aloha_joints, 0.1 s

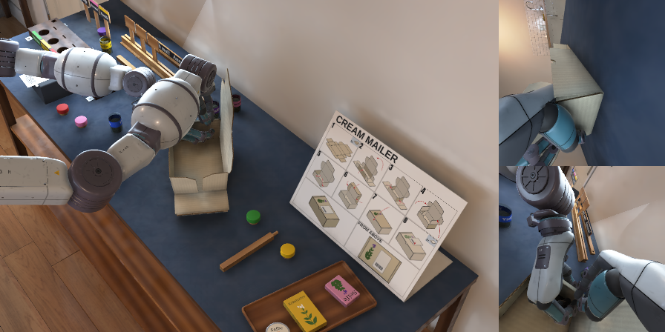R joints 87 5 -66 57 68 -63 -35, 860 149 89, 12 -15 -98, 26 96 -12, 0, tips 17 44 150, 31 53 149, 6 58 150. L joints 61 40 -52 85 81 -28 -102, 859 152 31, 84 -6 -54, 11 99 6, 4, tips 16 -47 151, 30 -71 152, 5 -72 153. Torso joints 490. Base. Camera 502 -1241 1324, 24 66 -71, 94 -34 0
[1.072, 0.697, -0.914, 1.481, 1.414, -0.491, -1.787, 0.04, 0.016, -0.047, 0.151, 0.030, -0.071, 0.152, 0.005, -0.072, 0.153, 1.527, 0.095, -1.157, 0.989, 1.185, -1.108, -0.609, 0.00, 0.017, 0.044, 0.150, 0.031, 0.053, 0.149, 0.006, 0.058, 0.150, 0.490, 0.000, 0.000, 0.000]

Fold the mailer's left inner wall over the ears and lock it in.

[1.067, 0.699, -0.910, 1.486, 1.445, -0.490, -1.859, 0.00, 0.025, -0.069, 0.142, 0.030, -0.064, 0.149, 0.006, -0.063, 0.150, 1.541, 0.100, -1.150, 1.005, 1.188, -1.140, -0.592, 0.02, 0.018, 0.044, 0.150, 0.034, 0.069, 0.156, 0.005, 0.065, 0.155, 0.488, 0.000, 0.000, 0.000]
